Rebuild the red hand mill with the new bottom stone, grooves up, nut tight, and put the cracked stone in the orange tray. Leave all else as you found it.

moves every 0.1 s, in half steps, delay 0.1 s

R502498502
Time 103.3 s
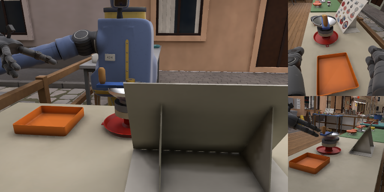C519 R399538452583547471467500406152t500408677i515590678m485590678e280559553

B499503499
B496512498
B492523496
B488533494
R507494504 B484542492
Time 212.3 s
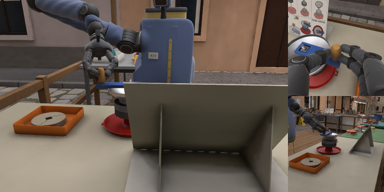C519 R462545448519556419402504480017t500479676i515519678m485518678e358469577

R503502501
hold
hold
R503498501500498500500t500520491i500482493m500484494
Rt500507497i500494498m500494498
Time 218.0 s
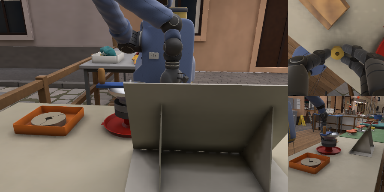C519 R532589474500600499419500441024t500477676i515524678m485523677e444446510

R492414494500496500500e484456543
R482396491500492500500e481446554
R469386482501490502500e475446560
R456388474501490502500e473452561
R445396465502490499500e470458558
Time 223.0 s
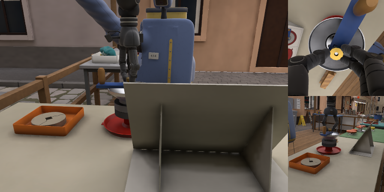C519 R489548443500600500477500597023t500475676i515521677m485521677e415445525

R499500504503598501500e491526484
R501498504503594501500
R501498504502590499500e495514491
R501498504500588500500e497506497
R504498505501588502500e499506496
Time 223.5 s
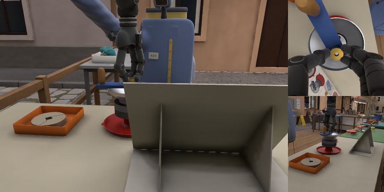C519 R489548443500600501561499579023t500476676i515521677m485522677e413450522

R503498503502588499500e505494503
R503498503502588499500e501496502
R503498503500592500500
R503498501500592500500e493516492
R503498501502588499500e503494503
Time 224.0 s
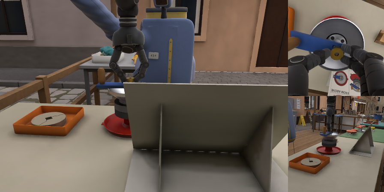C519 R489548443500600500600500497023t500476676i515521677m485522677e412451522

R503498501502586499500e503496501
R503498501500586500500
R503498501500586500500e491518492
R502498499500586500500e503496503
R502498499500586500500e503494503
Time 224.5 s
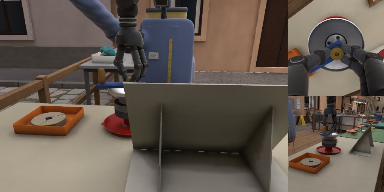C519 R489548444501600500571500430023t500476676i515521677m485522677e412451522

R502498499500586500500
R502498499502590499500e490522488
R502498499500592500500
R500498500500564500500
R500498500500526500500
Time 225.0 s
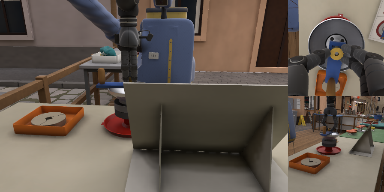C519 R489548444501600499496499400023t500476676i515521677m485522677e411453521

hold
hold
R500498500500498500500t500509497i500494499m500495499e506490505
R500498500500492500500t500502500i500499500m500499500e509478510
R500498500500472500500t500499500i500501500m500501500e509482508
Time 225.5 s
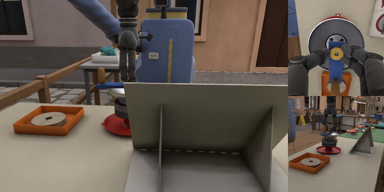C519 R489548444501600500492500400023t500476676i515522677m485522677e411452521

R500498500498452501500t500498500i500502500m500503500
R500500500498430501500t500497500i500503500m500504500
R501498502500412500500
R503496501500406500500e513482507
R504496501498406501500i500502500m500502500
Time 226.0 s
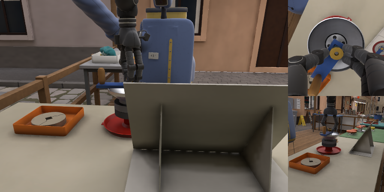C519 R489548443501600501558500419031t500472677i515525678m485526677e414447524

R503496503498406501500t500499500i500503500m500502501e513480508
R503498503498406501500
R503498501498406501500t500499500e516478510
R503498501498406501500t500499500m500501500
R503496501498406501500
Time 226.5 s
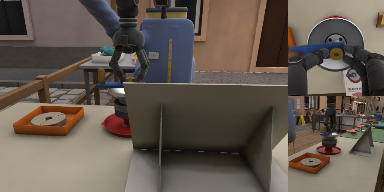C519 R489548443501600500600499496035t500471677i515528678m485528678e418440527

R501496502500404500500e520476510
R503498501500402500500
R504496501498402501500
R503498501498402501500e523474514
R501496502498402501500
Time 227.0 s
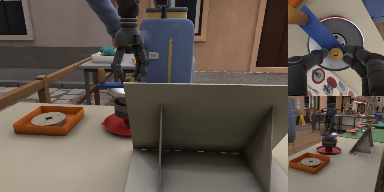C519 R489548443500600501569499572035t500470677i515528678m485529678e422435530

R503496503498402501500
R503496503498402501500e526476515
R503498501498402501500
R503496501498402501500e530474514
R503496501500402500500
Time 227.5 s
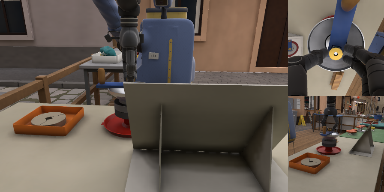C519 R489548443499600500482500598035t500470677i515528678m485529678e430426535

R503496503500402500500
R503498501497400499500e531476518
R501496502497398499500
R503494503498398501500
R503496501498398501500
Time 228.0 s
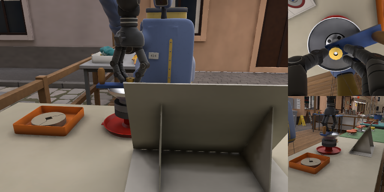C519 R489548444499600500405499531035t500470677i515528678m485529678e442417541

R503498501500398500500
R501496502500402500500
R501496502498406501500e516492505
R503496501497406499500e502500499
R501498502499414498500e496504495
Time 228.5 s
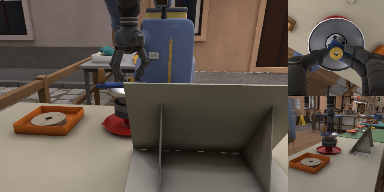C519 R489548443500600499419500441035t500470677i515528678m485529678e448413544

R501498502500448500500
R503496501500482500500
R505496503e494506494
Re493508492
hold
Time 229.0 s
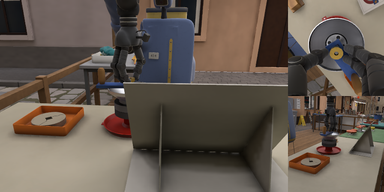C519 R489548444501600500435500424035t500470677i515528678m485529678e448413544

Rt500504500i500497500m500496500
R503498501498502501500t500511500i500489500m500489500e491508490
R503498501498504501500t500503499i500498500m500498500e484512488
R501498502500506500500t500507497i500496498m500495498e481514487
R503498501500508500500t500512495i500494497m500493497e478518484
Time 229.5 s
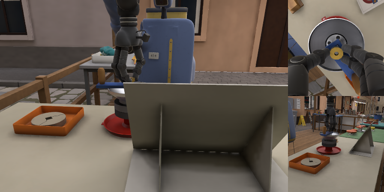C519 R489548444500600499434500425026t500474677i515523678m485523678e446414544

R502498499501526502500t500513495i500492497m500492497e468524479
R502496499500548500500t500514496i500492498m500492498
R502496499500574500500i500492498
R500496500502592499500
R500496500502600499500t500514495
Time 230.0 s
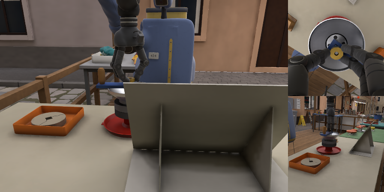C519 R489548444500600499408500462023t500476676i515521677m485521677e437419540

R500498500501604502500
R501496502501604502500e476528478
R501496502502602499500
R501498502502602499500e476530478
R499498503501604502500
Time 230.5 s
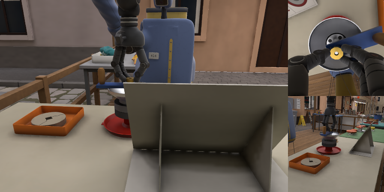C519 R489548443500600500416500555023t500475676i515521677m485521677e428427535

R499496503501602502500
R499498503502600499500
R499498504502598499500e481528481
R499496504503598501500
R501496504503598501500
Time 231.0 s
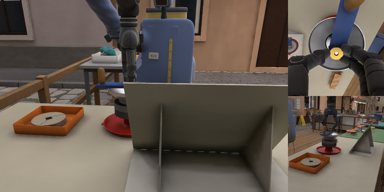C519 R489548443500600500505500600023t500475676i515521677m485521677e421436529

R501498504502598499500e482530483
R501498504500598500500
R502498506501598502500
R502498506503598501500e486528481
R501498504502598499500
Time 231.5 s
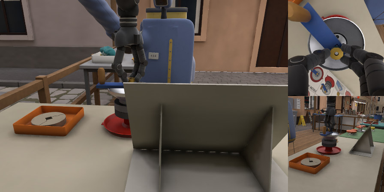C519 R489548443500600500583500555023t500476676i515521677m485521677e416443526

R501498504502598499500e487528485
R502496506502596499500
R504496505502596499500t500512496m500491497
R503498503502596499500e491524484
R505498503503592501500
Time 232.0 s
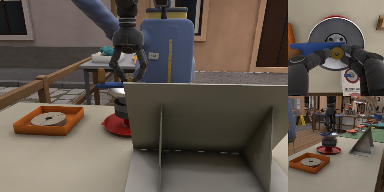C519 R489548443501600500597499476023t500476676i515522677m485522677e412449523

R505498503501588502500e500506494
R504498501500584500500e504492505
R503496501500584500500
R503496501502586499500e493516492
R503498501502590499500
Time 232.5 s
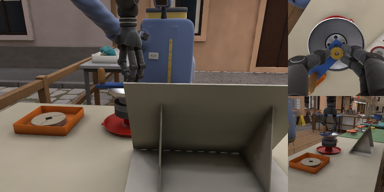C519 R489548444500600500547500411023t500476676i515522677m485522677e412450523

R503498501500582500500
R502496499500548500500e494512495
R502498499500516500500
hold
hold
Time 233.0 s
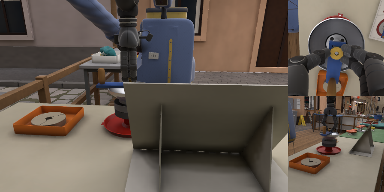C519 R489548444501600500500500400023t500476676i515522677m485521677e411453521

R502498499500496500500t500509497i500494498m500495498e503494503
R502496499500492500500t500503499i500498499m500498499e509482508
R502496499498474501500t500499500i500501500m500501500e509482508
R503498501498450501500t500498500i500502500m500502500
R503498501498428501500t500497500i500504500m500504500
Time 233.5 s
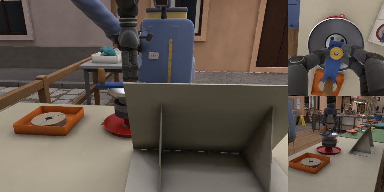C519 R489548444501600500520500402026t500473677i515523677m485522677e412449523

R501498502500414500500m500504500
R503496501500408500500e511482507
R503496501498404501500t500499500i500502501m500503501
R503496503498404501500i500502501e514480510
R503498503498404501500t500499500m500502501
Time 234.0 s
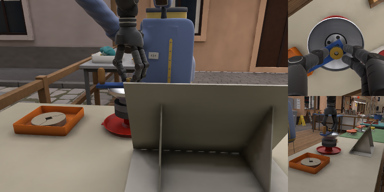C519 R489548443501600500584500446033t500471677i515527678m485527678e414445525

R503496501498402501500i500501500e518478509
R503498501500402500500i500501500m500501500
R504496501500404500500i500501500e519476509
R503498501498404501500
R503496503498404501500e521476512
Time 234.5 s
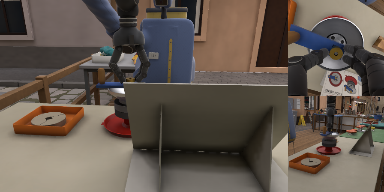C519 R489548443500600501594499535035t500470677i515528678m485528678e420438528

R503496503498404501500
R503496501498404501500e523476512
R500498500498404501500
R503498501500404500500e525476513
R503496501500402500500
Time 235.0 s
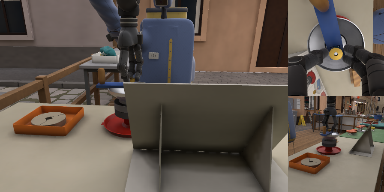C519 R489548443499600501528499596035t500470677i515528678m485528678e426431532

R503496501498400501500
R503496503497400499500e526474517
R501498504498400501500
R503496501498398501500
R503498501500398500500
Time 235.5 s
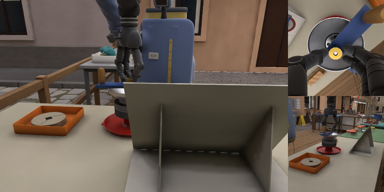C519 R489548444499600500437499577035t500470677i515528678m485528678e434423537

R503498501499400498500e532476515
R503498501497400499500
R503494501498400501500
R503496503498402501500
R503498503498406501500
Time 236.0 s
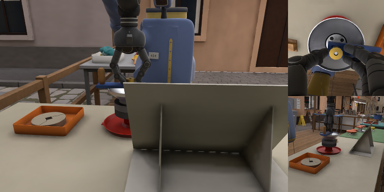C519 R489548443499600500400499491035t500470677i515528678m485528678e445415542

R501498502500408500500e511496503
R501496502500408500500e494504495
R500498500499430498500
R503498501500468500500
R505496503500492500500
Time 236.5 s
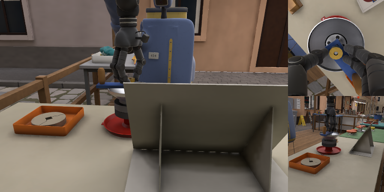C519 R488548443500600500434500425035t500470677i515528678m485528678e448413544

hold
hold
R501498502500502500500t500509500i500492500m500492500e484512490
R503498501500504500500t500502500i500499500m500499500e477516486
R500498500498506501500t500507498i500495499m500495499e479516486
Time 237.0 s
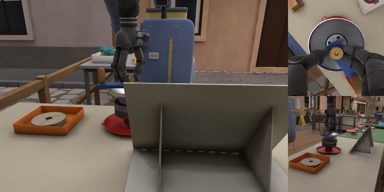C519 R489548444501600500434500425028t500474677i515524678m485524678e446414543

R503498501498508501500t500511496i500493498m500493498e478516484
R503498501500526500500t500515495i500490497m500490497e459530475
R502498499500548500500e444544467
R500498500502574499500t500514495i500490497m500491497
R500498500503594501500
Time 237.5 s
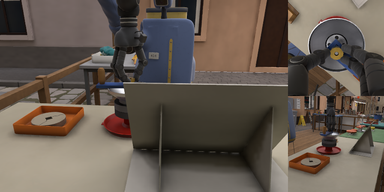C519 R489548444501600499416500446023t500476676i515522677m485521677e437420540

R500498500501600502500m500492498
R501498502501602502500t500515495
R501498502502604499500
R501498502502604499500
R499498503501600502500e479528479
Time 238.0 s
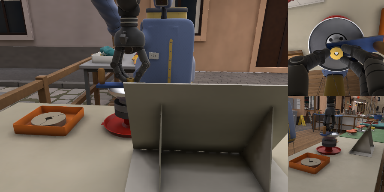C519 R489548443500600500411500546023t500475676i515521677m485520677e426430533

R499498503501598502500
R501498502502598499500e481528481
R499498503502598499500
R499498504503598501500
R501498504503598501500
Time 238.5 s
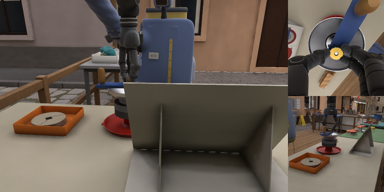C519 R489548443500600500475500597023t500475676i515521677m485520677e421436530

R501498504501598502500e486528481
R501498504500598500500
R501498504502598499500e486526483
R501498504502598499500
R501498504503598501500
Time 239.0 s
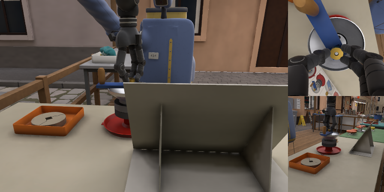C519 R489548443500600500570500571022t500476676i515521677m485521677e415444525

R501498504502596499500e489526485
R503498503502596499500
R503498503502598499500
R503498503502598499500e491526486
R503498503503594501500e498510494
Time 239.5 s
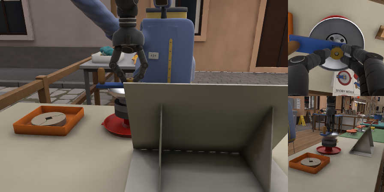C519 R489548443501600500599499486022t500477676i515522677m485522678e412451522

R505498503501590502500e504500499
R504498501500586500500e500498500
R503498501500584500500
R503498501502584499500e491518492
R502498499502584499500e501498504
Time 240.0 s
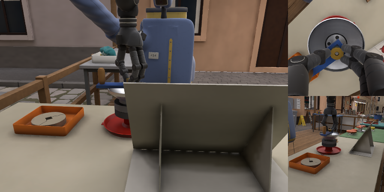C519 R489548444500600500562500422022t500476676i515522677m485521678e412451522

R502498499500586500500e504492505
R502498499500584500500
R502498499500556500500
hold
hold
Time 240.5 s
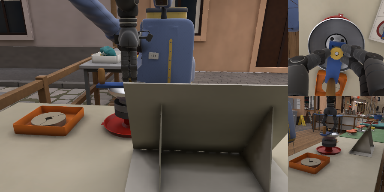C519 R489548444501600500501500400022t500476676i515522677m485521677e411452522

Rt500512496i500492498e504490505
R502496499500492500500t500505498i500497499m500497499e510478512
R502494499500472500500t500499500i500501500m500501500e510478512
R500494500498452501500t500498500i500502500m500502500
R500494500498428501500t500498500i500503500m500503500
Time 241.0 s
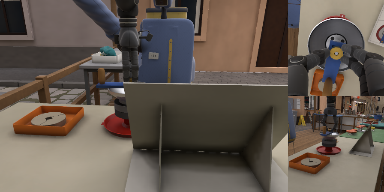C519 R489548443501600500521500402027t500473677i515523678m485522678e413447524

R501496502500410500500t500497500i500504500m500504500
R503498503500404500500e513482507
R505498503498404501500m500503500
R505496503498404501500i500502500m500503500e516478510
R503496501498404501500
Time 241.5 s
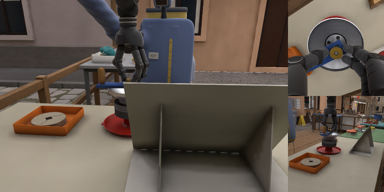C519 R489548444501600500585500447033t500470677i515527678m485526678e416443526

R503496501498402501500e518478511
R501498502500402500500
R503498501500404500500e522476510
R503496501498404501500
R503496503498404501500
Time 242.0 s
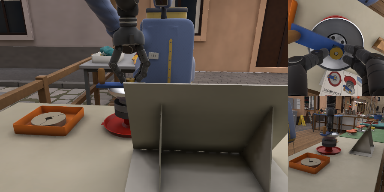C519 R489548444500600501589499546035t500470677i515528678m485528678e423434530

R503496501498404501500e525476513
R503498501498404501500
R503496501498402501500e528474514
R503498501500400500500
R503496503500400500500e530474514
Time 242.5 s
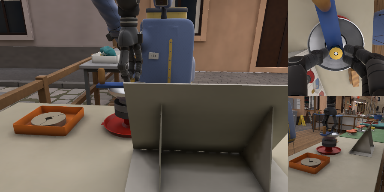C519 R489548443499600501524500597035t500470677i515528678m485528678e429428534

R501498502498400501500
R501496502497398499500
R503498503497398499500e532476515
R503496501498400501500
R504496501498400501500
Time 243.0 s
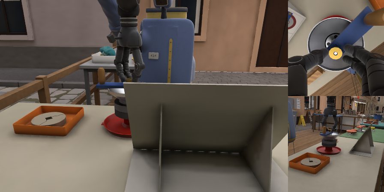C519 R489548444499600500433500574035t500470677i515528678m485528678e438420539

R503498501500398500500
R501500502500398500500e538480513
R503498501497402499500
R503498503497404499500e512496505
R501498504498406501500e494504495
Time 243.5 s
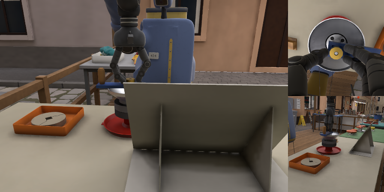C519 R489548444500600499402500478035t500470677i515528678m485528678e449413544

R501500502500408500500e493506492
R502498499500410500500e496506493
R503498501498436501500
hold
R503496503500496500500
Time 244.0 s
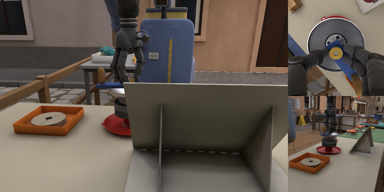C519 R489548444500600499435499424035t500470677i515528678m485528678e448413544

hold
R502498499t500502500i500499501m500499501
R503498501500502500500t500511500i500491501m500491501e488510489
R503498501500504500500t500503499i500499500m500499500e479514486
R501498502500504500500t500506497i500496498m500496498e479514486
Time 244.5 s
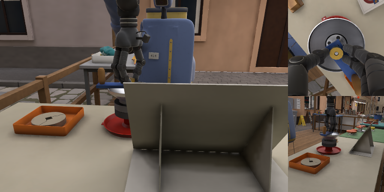C519 R489548444500600499435500424027t500474677i515524679m485524679e447414544

R503498501500506500500t500511495i500494497m500494497e481514485
R503498501500520500500t500514495i500491497m500491497e469524481
R502496499500540500500m500493498
R500496500501566502500t500514496i500491498m500493498
R500496500501590502500
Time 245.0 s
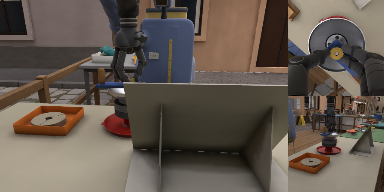C519 R489548444500600499419500442024t500475676i515522677m485521677e440418541

R500498500500600500500
R500498500500602500500t500514495
R500498500502604499500
R501498502502604499500e476530476
R499498503503602501500
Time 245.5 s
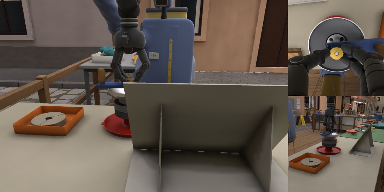C519 R489548443500600500409500541023t500475676i515522677m485521677e429427535

R499498503501602502500
R499498503501602502500
R499498504502600499500e479530479
R499498504502598499500
R499498504503598501500
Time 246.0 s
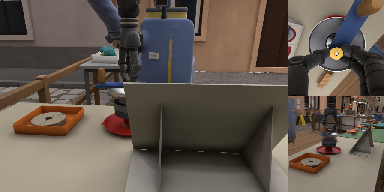C519 R489549443500600500481500598023t500475676i515521677m485521677e422434530

R499498504503598501500e483530480
R501498504503598501500
R502498506503598501500
R502498506500598500500e483528485
R502498506500598500500
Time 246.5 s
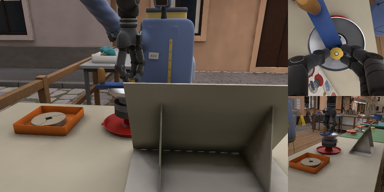C519 R489549443500600501560500580023t500475676i515521677m485521677e418441527

R502498506502598499500
R501498504502598499500e488526483
R503498503503598501500
R506498505502598499500
R503498503502596499500e488526487
